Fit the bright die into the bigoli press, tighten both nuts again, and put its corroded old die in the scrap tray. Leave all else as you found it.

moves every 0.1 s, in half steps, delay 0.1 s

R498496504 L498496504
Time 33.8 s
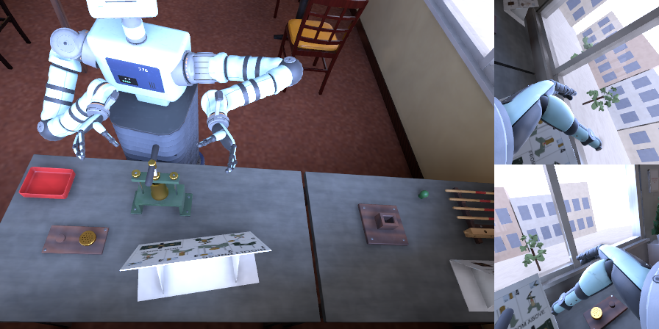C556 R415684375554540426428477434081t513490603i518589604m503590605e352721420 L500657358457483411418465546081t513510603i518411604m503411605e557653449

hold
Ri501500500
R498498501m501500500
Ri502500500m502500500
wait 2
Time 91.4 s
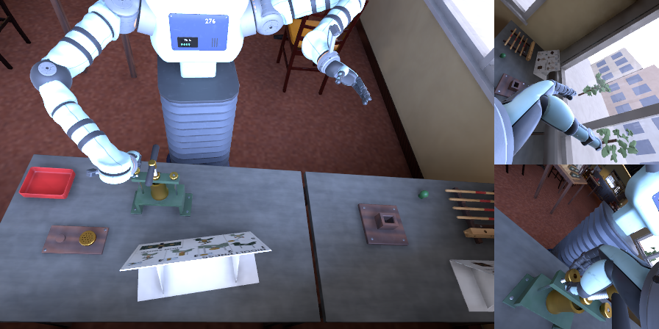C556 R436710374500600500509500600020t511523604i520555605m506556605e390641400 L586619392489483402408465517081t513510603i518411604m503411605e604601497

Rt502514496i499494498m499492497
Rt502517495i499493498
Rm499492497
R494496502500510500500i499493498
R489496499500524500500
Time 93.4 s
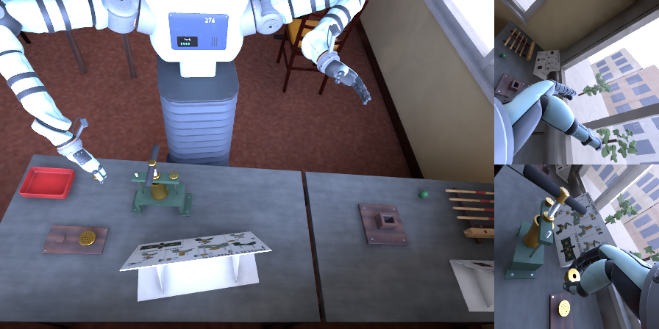C556 R409708366500600501574501433020t513523604i520554605m505555605e357622429 L586618392489483402408465517081t513510603i518411604m503411605e604599497

R479496496500554500500e483520521
R478500495498556501500e480534523
R469528494498570501500e492546506 Le502504499
R467560493498582501500
R472588494497578500500
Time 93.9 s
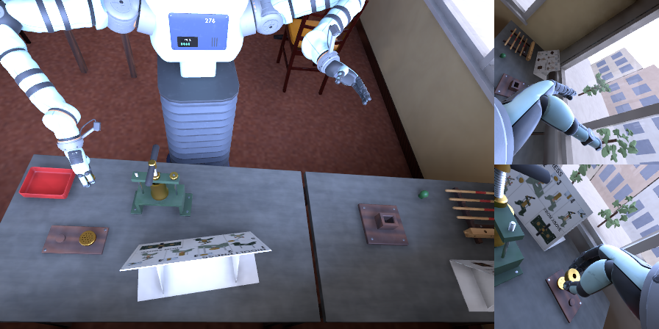C556 R404709365500600501533501406020t513523605i520554605m505555605e354626432 L586619392489483402408465517081t513510603i518411604m503411605e604600497

R478612497498564501500
R480624501498554501500
R483624504498550501500e539600479
R485612504500542503500e543590481
R490600503500532503500e544582488 Le497494500
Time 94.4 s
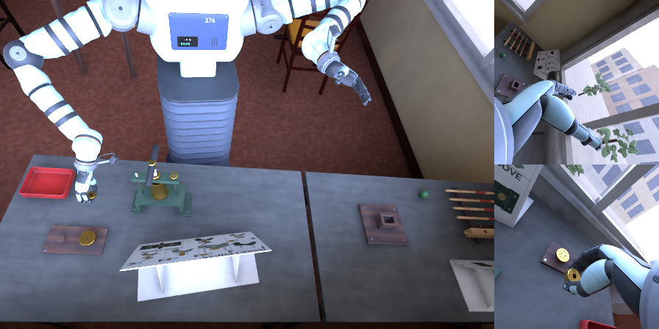C556 R396741363501600500467501406020t513523605i520554605m505555605e361651426 L586619391489483402408465517081t513510603i518411604m503411605e604600497

R494590505498520501500e542572495
R497576505498510501500e537558498
R501560504
R501546504
R500530503
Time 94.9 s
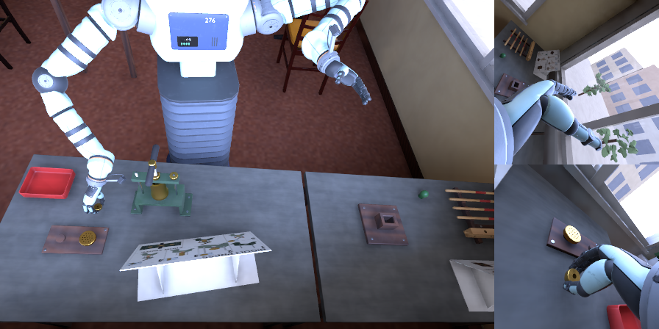C556 R395765363500600500451500413020t513523605i520554605m505555605e371668424 L586619392489483402408465517081t513510603i518411604m503411605e604599497

R500516503
R500506503t501514496i498494498m500493497
Rt501511497i499495499m500495498
Rt501513496i499494498m500494497
Rt501515496i499493498m500492497
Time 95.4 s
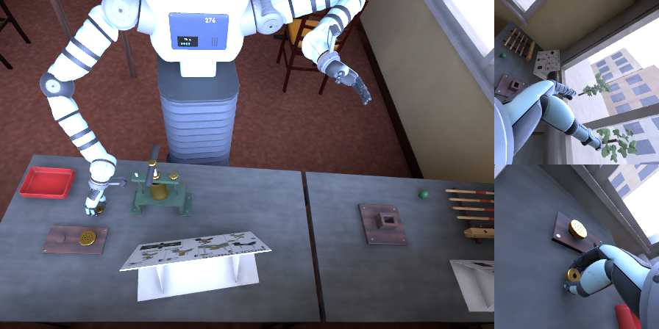C556 R395769363500600500451500413020t513523604i520555605m506556605e374672424 L586619392489483402408465517081t513510603i518411604m503411605e604599497

Rt501513496i499494498m500493497
Rt500505499i499498500m500498500
Rt500499500i500501500m500501500
Rt500499500i500502500m500501500
Rt500498500i500502500m500502500
Rt500498500i500502500m500502500
Rt500495500i500505500m500505500
Ri500505500m500505500
Rm499503500
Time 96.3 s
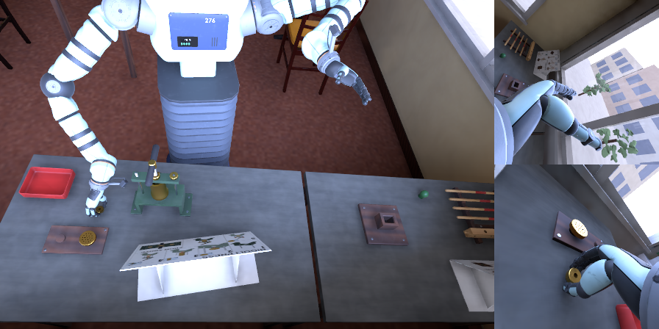C556 R395770363500600500451500413028t512519604i520559605m506559605e374672424 L586619392489483402408465517081t513510603i518411604m503411605e604599497

hold
hold
hold
R500496500
R500484500
R498466501
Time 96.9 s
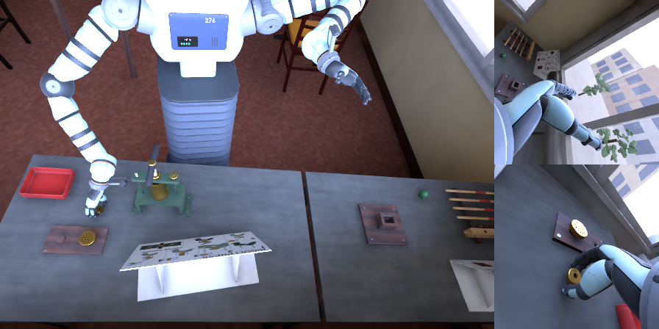C556 R395769363500600500451500413034t512516604i520562605m505563605e374672424 L586619392489483402408465517081t513510603i518411604m503411605e604599497

R500440503496500501500
R502414503491500502500e461450503
R508396504478498505500e458448511
R517384505463494509500e458458524
R524378504458492508500e463466527
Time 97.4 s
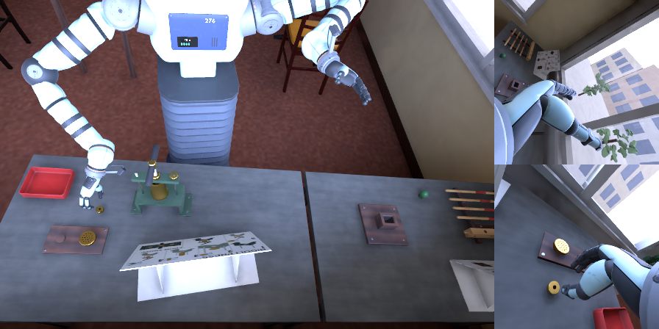C556 R396751363498600491452491413034t512516604i520562605m505563605e365661426 L586619392489483402408465517081t513510603i518411604m503411605e604600497

R528380506457492507500e470470524
R537382504463490504500e480474516
R545386505471490502500e488476507
R553390506478490502500e493474498
R561390505484488500500e498474491
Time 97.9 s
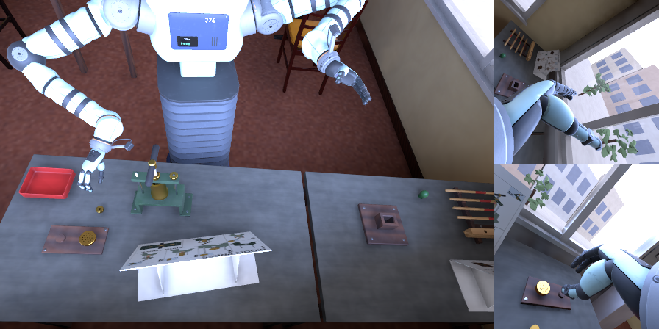C556 R406716363495589456461457418034t512516604i520562605m505563605e358653431 L586619392489483402408465517081t513510603i518411604m503411605e604599497

R566392506489488496500e504480486
R570398508492488496500e513484477
R583410511495488494500e524496466
R595426513499488493500e539514456
R606448518507490492500e559534445
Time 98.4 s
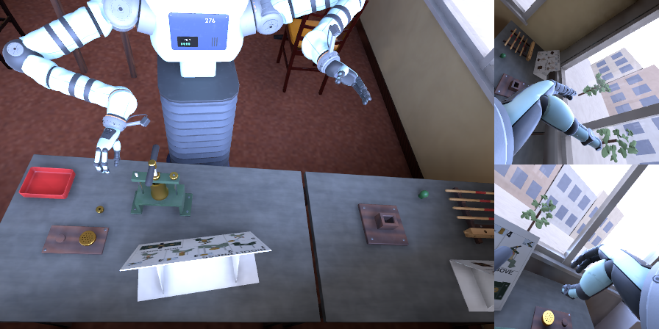C556 R427689365504586449469452418034t512516604i520562605m505563605e360648426 L586619392489483402408465517081t513510603i518411604m503411605e604599497

R615468518512490490500e575542440
R619484520518492491500e592548439
R619494520525494496500e609548441
R616512520534500501500e622546448
R607532519542506505500e628540459
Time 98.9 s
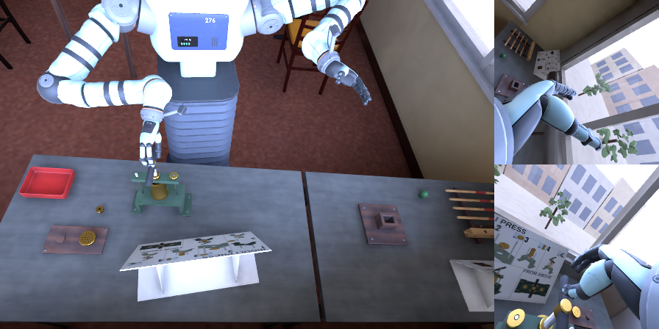C556 R459684370512593465472470409034t512516604i520562605m505563605e383659410 L586619392489483402408465517081t513510603i518411604m503411605e604599497

R571566518547514511500e603532479
R527598514545522515500
R490598510530518512500
R468582505514508504500
R468560502
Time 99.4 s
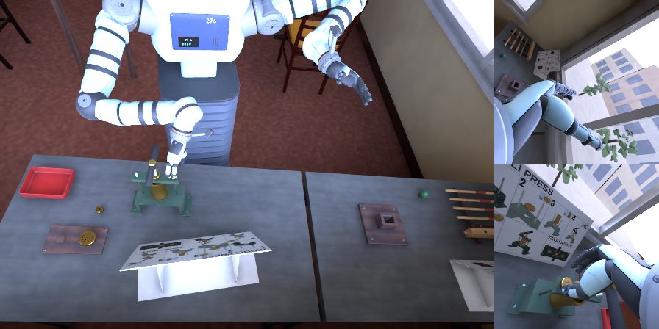C556 R470707374500600499460499408034t512516604i520562605m505563605e406669406 L587619392489483402408465517081t513510603i518411604m503411605e604599497

R481540502
R493520503
R498506501
hold
R498496501
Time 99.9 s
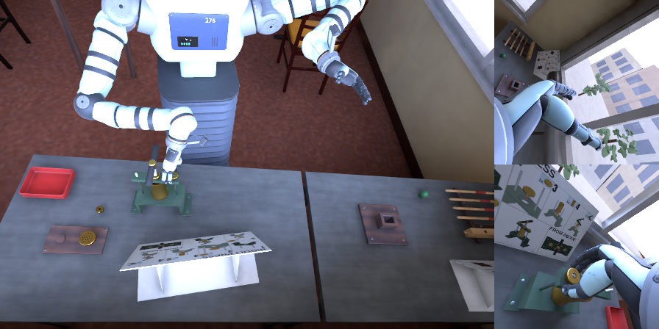C556 R467715375500600500460500408034t512516604i520562605m505563605e402674409 L586619392489483402408465517081t513510603i518411604m503411605e604599497

Rt500503500i500498500m500498500
Rt500506500i500495500m500496500
Rm500496500
R498496501t500505500i500495500m500496500
Rt500502500i500495500m500496500
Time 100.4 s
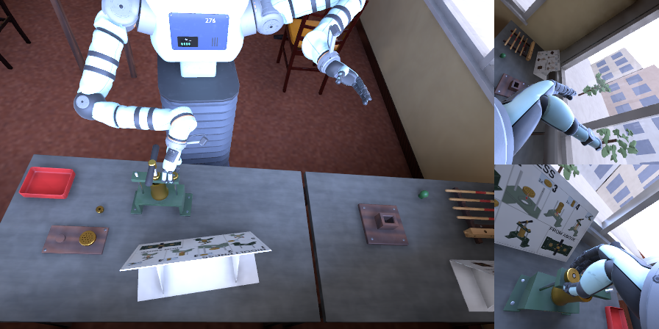C556 R467715375500600500460500408026t513521604i520558605m505559605e402674409 L586619392489483402408465517081t513510603i518411604m503411605e604599497

Rt500499500i500495500m500496500
Ri500501500m500496500
Rt501506499i500497499m500499500
Rt502518496i499492498m500495498
Rt503523493i498489497m500492497
Rm500492496
Rt502522492i498488496m500490496
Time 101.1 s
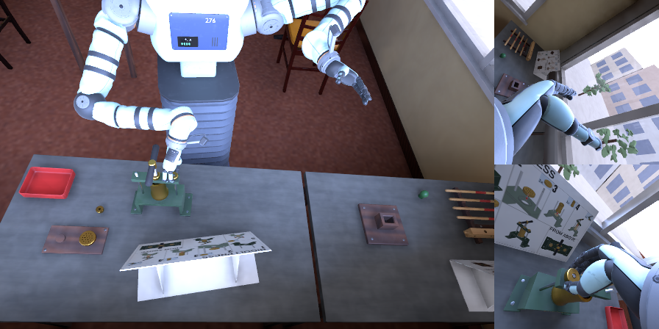C556 R467714375500600500460500408020t513523604i520555605m505555605e402674409 L586619392489483402408465517081t513510603i518411604m503411605e604599497

Ri498487496
Rt502522492
Rt503523492
Rt503524491i498487496m500490496
hold
Rt503525491i498486496m500489496
R497496500500498500500t503525490
R498496501500488500500t503526490i498486495
R498496501500474500500t503528489i498485495m499488495
R498496501500460500500t503529488i497485494m499487494
R498496501500452500500
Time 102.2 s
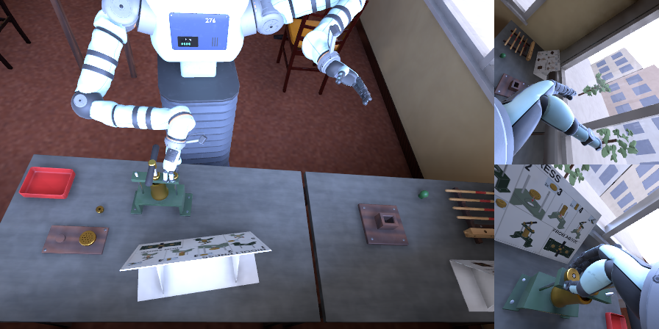C556 R467714374500600500469500405019t514523604i521554605m505555605e400673409 L586619392489483402408465517081t513510603i518411604m503411605e604599497

R498496501500450500500t500529488i497486495
R497496500499450498500
R498496501500448497500
R498496501502448499500t495528488i498485495m501490496
R498496501500448500500e466468502
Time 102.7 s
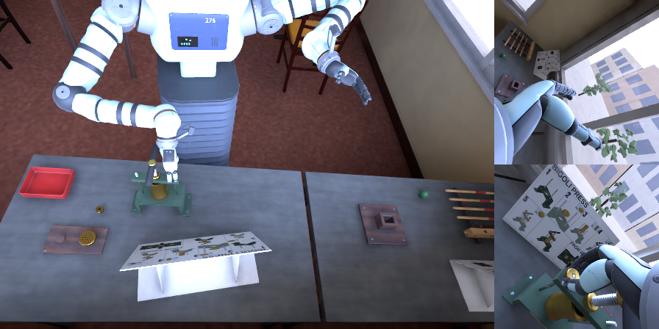C556 R467714374500600500515500401017t520524604i520554605m504552604e389666410 L586619392489483402408465517081t513510603i518411604m503411605e604599497

R498496501500448500500t490527488
R500496503502448499500
R500496503502450499500t487527488
R500496503500456500500
R497496500500464500500t490527488m500489495
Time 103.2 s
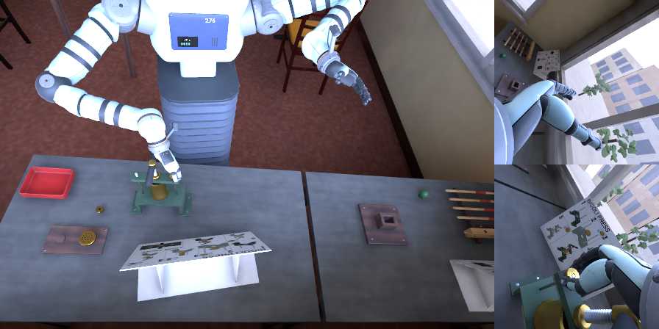C556 R467714374500600500559500420017t519524604i520554605m505553605e381658410 L586619392489483402408465517081t513510603i518411604m503411605e604599497

R495498497500478500500i498487495
hold
hold
R493496495500502500500t501528489i498489496m499485494
hold
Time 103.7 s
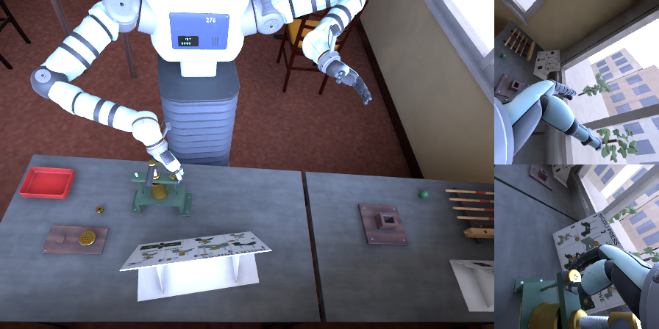C556 R467714375500600500573500432018t509524604i520552605m506556605e380656410 L586619392489483402408465517081t513510603i518411604m503411605e604599497

hold
R492498496501472502500t501522492i498492497m499488495
R492500496501442502500t500509498i499497499m499495499
R492500496501422502500t500501500i500499500m500499500
R492498496501412502500t500501500i500499500
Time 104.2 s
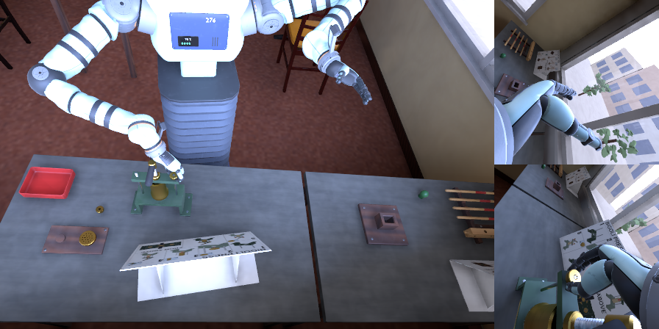C556 R467714375500600500586500449019t509523604i520552605m506556605e379652409 L586619392489483402408465517081t513510603i518411604m503411605e604599497

R493498495500406500500t503504500i499500500m499499500
R498498497502400499500t503510498i499496499m499496499
R498498501503398500500t503516496i498491498m499493498
R498498504503398500500t502520494i498487496m500492497
R498498504501398502500t501518494
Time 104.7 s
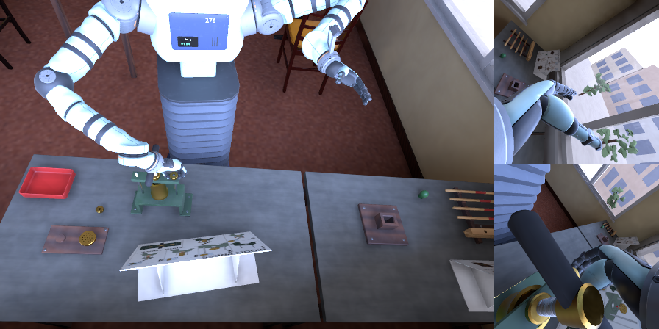C556 R467714374500600500594500535020t512524605i521556606m505555605e389651403 L586619391489483402408465517081t513510603i518411604m503411605e604599497

R498498504500398500500t501517495
R498498504500398500500t502516495i498489497
R497496502500398503500t502515496i498489497m500494498
R497496502500398503500i498490497
R497496502498398501500t502514496
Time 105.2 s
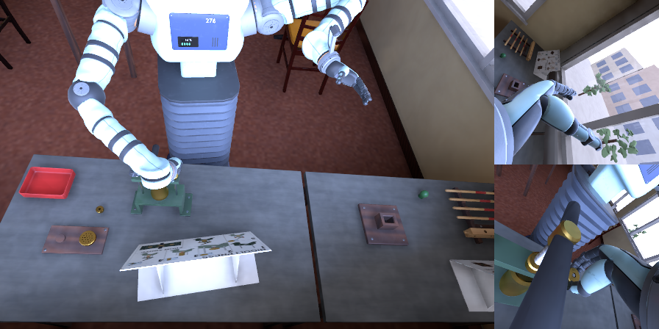C556 R467714374501600500524500597019t510524604i520556606m506555605e412652397 L586619392489483402408465517081t513510603i518411604m503411605e604599497

R497496502498398501500t502511497i499493498m500496498
R496498501498400501500t502512497
R496498501498400501500i499491498e534490498
R496496501498400501500t502511497e520482497
R496496501498400501500t503514496i499490497m500495498e505482496
